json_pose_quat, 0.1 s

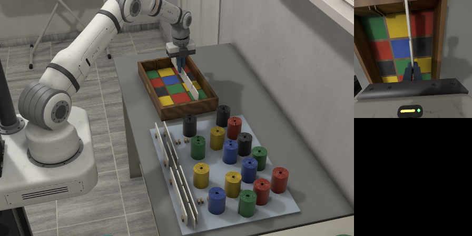R 570 472 856, 0 0 -100, 100 6 0, 3. Base. Camera 178 -1071 1804, 19 78 -60, 97 -24 -1
{"arm": {"position": [0.570, 0.472, 0.856], "rotation": [0.001, -0.685, -0.729, -0.001], "gripper": 0.003}, "base": [0.000, 0.000, 0.000]}

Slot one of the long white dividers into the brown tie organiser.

{"arm": {"position": [0.570, 0.473, 0.838], "gripper": 0.000}}
